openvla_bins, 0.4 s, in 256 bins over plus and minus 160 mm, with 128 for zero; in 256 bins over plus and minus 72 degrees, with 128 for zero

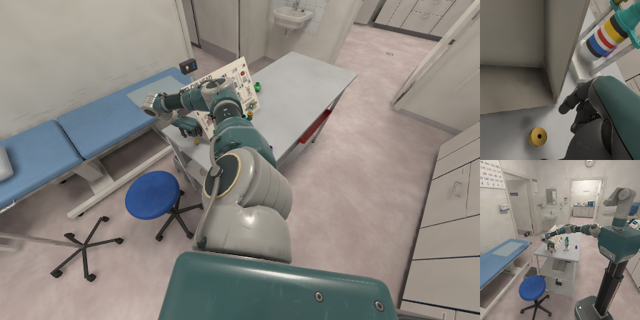R -235 -126 799, 0 57 82, 99 -11 8, 41, tips 15 8 124, 15 85 126, 6 43 74, -10 40 66, -21 39 59. Base. Head -83 55. Camera 1514, 0 -57 -82

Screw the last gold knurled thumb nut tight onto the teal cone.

128 129 130 128 129 129 108 128 128 128 128 128 128 128 128 128 128 128 128 128 128 128 128 128 128 128 128
